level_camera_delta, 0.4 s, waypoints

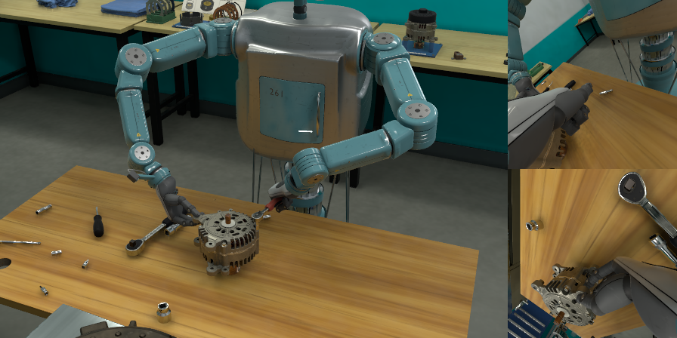R -148 832 1259, 84 0 -55, 0 100 0, 1, tips 26 35 124, 27 54 125, 4 48 121. L 77 862 1295, 13 99 5, 78 -7 -63, 0, tips 54 -100 78, 24 -43 56, 5 -40 54. Base. Camera 958, -1 48 87, 100 1 0

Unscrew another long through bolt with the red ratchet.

R502499497499500500499t498531485i493482492m500500499 L542500420503587498500t500500500i500496499m499494499 B499499500
